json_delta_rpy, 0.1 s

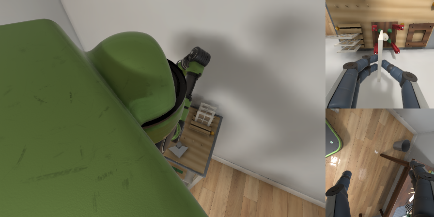R 339 -316 111, 40 -15 -90, 85 -31 43, 126, tips 0 -75 146, 12 74 147, -12 74 147. L 413 624 360, 10 11 -99, -58 81 3, 3, tips 0 10 145, 12 -11 146, -12 -9 147. Base. Head 68 55. Camera 60 69 998, 22 54 -82, 93 -38 0

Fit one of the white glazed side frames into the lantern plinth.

{"left": {"grip": 0.00}}
